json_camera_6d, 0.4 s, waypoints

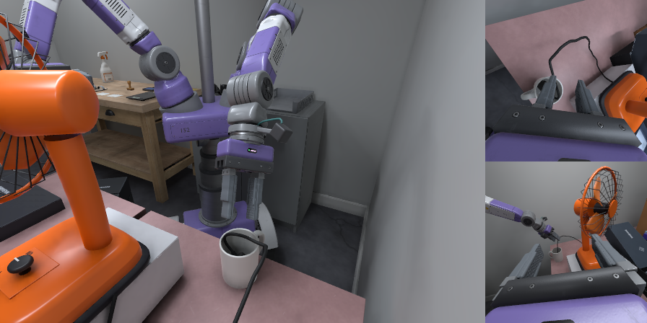R -374 -161 508, 77 34 -54, -63 31 -71, 94. L -4 89 435, -9 99 -13, -88 -14 -45, 39. Camera 463, -1 -89 -45
{"right": {"position": [-0.374, -0.161, 0.508], "rotation": [0.076, -0.886, -0.457, -0.631, 0.312, -0.710], "gripper": 0.094}, "left": {"position": [-0.004, 0.089, 0.435], "rotation": [0.460, -0.078, -0.885, -0.884, -0.136, -0.447], "gripper": 0.039}}

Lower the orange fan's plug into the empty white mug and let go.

{"right": {"position": [-0.374, -0.161, 0.508], "rotation": [0.076, -0.886, -0.457, -0.631, 0.312, -0.710], "gripper": 0.094}, "left": {"position": [-0.003, 0.087, 0.434], "rotation": [0.460, -0.079, -0.884, -0.884, -0.135, -0.448], "gripper": 0.050}}
